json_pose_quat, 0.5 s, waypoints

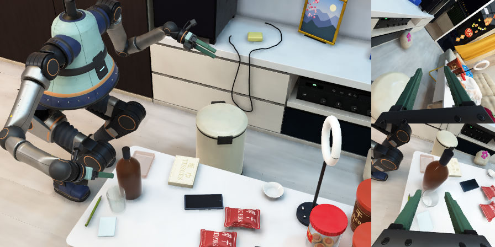R 393 -433 629, 15 69 -71, 98 2 22, 54. L 491 364 676, 96 -7 -28, 21 -52 83, 51. Camera 1120 -1350 1857, -31 69 -66, 92 40 -1
{"right": {"position": [0.393, -0.433, 0.629], "rotation": [0.189, -0.618, -0.688, -0.330], "gripper": 0.054}, "left": {"position": [0.491, 0.364, 0.676], "rotation": [0.316, 0.708, 0.376, 0.508], "gripper": 0.051}}

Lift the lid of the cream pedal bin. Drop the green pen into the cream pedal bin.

{"right": {"position": [0.360, -0.507, 0.533], "rotation": [0.191, -0.632, -0.718, -0.219], "gripper": 0.048}, "left": {"position": [0.480, 0.388, 0.555], "rotation": [0.327, 0.654, 0.509, 0.455], "gripper": 0.045}}
